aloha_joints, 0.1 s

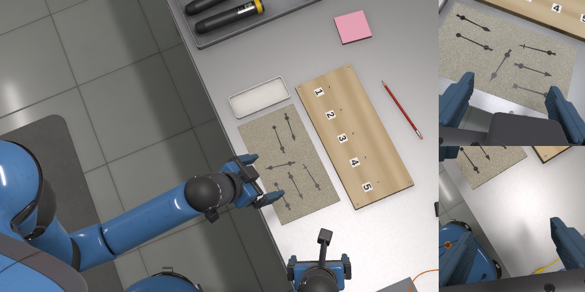R joints -16 5 111 15 -94 138, 502 -34 139, 25 35 -90, 87 -48 6, 94. L joints -5 -14 111 -8 -56 11, 506 203 71, 66 5 -75, 8 -100 0, 94. Torso joints 733. Camera 314 -241 1672, 8 33 -94, 87 -48 -9
[-0.090, -0.237, 1.939, -0.136, -0.980, 0.197, 1.00, -0.285, 0.086, 1.932, 0.266, -1.644, 2.416, 1.00, 0.733]

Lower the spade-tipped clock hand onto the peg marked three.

[-0.073, -0.197, 1.868, -0.133, -0.926, 0.196, 0.57, -0.284, 0.087, 1.929, 0.266, -1.644, 2.415, 1.00, 0.733]
